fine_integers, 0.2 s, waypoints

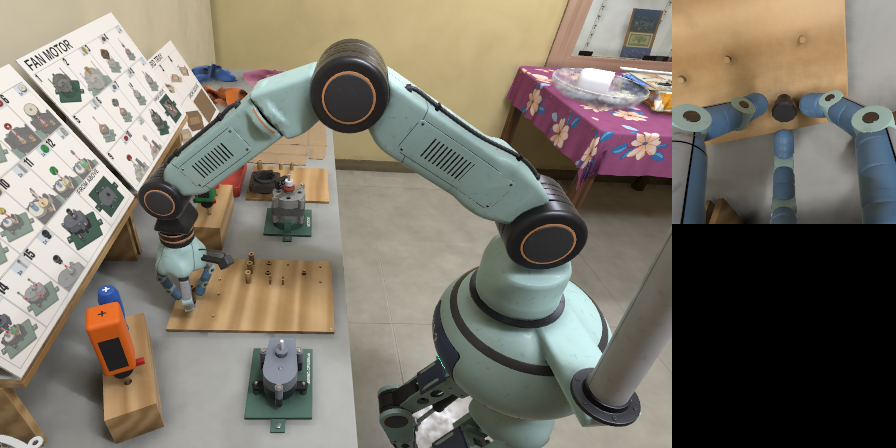R 577 -68 31, 0 0 -100, 70 71 0, 30, tips 0 -23 146, 20 11 147, -20 11 147. Base. Camera 357 527 671, -9 -80 -60, -100 5 8
57662,-6803,3080,11937,29045,-8,2978,0,-2325,14636,1956,1149,14655,-1972,1133,14684,0,0,0

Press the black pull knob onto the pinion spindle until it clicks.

57663,-6804,2380,11939,29039,-6,3019,0,-2334,14635,1988,1163,14667,-2000,1148,14695,-6,-3,0
